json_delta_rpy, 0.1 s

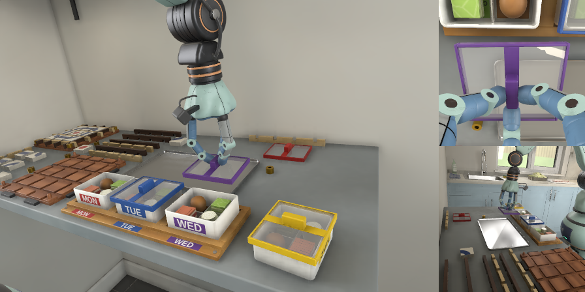R 416 -4 943, 6 2 -100, 25 97 3, 10, tips 0 -13 146, 12 7 146, -11 6 145. Base. Camera 63 -368 1146, 66 67 -34, 68 -73 -11

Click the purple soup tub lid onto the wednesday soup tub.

{"arm": {"position": {"x": -22.8, "y": -12.1, "z": 0.3}, "rotation": {"roll": 0.1, "pitch": 0.0, "yaw": -0.2}, "grip": 0.00}}
